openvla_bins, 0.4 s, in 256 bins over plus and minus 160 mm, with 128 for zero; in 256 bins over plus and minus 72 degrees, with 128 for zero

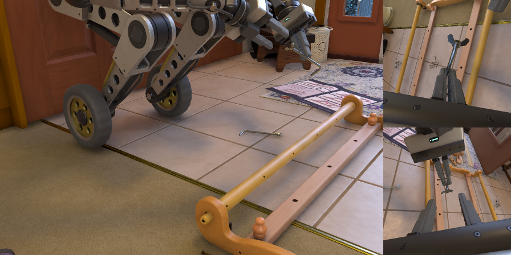R 209 -222 970, 79 33 51, 61 -42 -68, 42. L 299 -194 1034, 22 91 -36, -61 42 68, 5. Camera 535, -3 -93 -38

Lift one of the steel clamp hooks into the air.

145 135 139 129 129 129 97 128 128 128 128 128 128 0
